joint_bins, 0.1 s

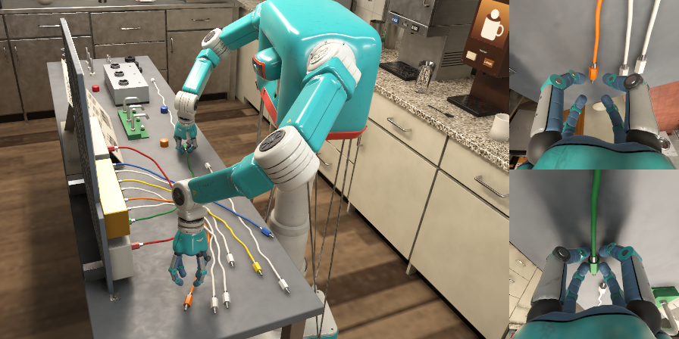R joints 39 48 -78 99 45 -78 107, 348 -299 15, 2 -23 -97, 77 -62 16, 22, tips 0 -16 123, 19 0 123, 0 19 123, -19 0 123. L joints 49 69 -87 102 57 -64 90, 372 431 72, 4 24 -97, -84 -52 -16, 37, tips 0 25 123, 25 0 123, 0 -25 123, -25 0 123. Torso joints 641. Base. Camera 411 1248 881, -18 -83 -52, -98 17 6

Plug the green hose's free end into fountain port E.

128 128 128 128 128 128 128 29 128 130 128 126 128 128 128 127 128 128 128 128 128 128 128 128 128 128 128 76 128 128 128 128 128 128 128 128 128 128 128 128 128 128 128 128
